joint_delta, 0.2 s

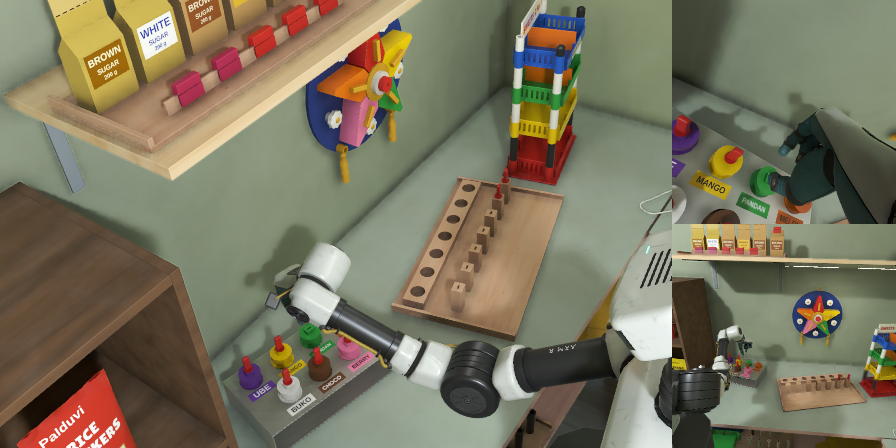R joints 53 -6 63 -22 -80 27, 688 -219 172, 4 -1 -100, 90 -43 4, 12, tips 15 28 124, 15 66 126, 7 43 69, -10 41 62, -22 40 56. Torso joints 355. Base. Camera 60 599 1250, 40 -65 -65, -89 -45 -10

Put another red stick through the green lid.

R461564594579459435499t500499500i500499500m500500503r500500502l500500502 B500500500
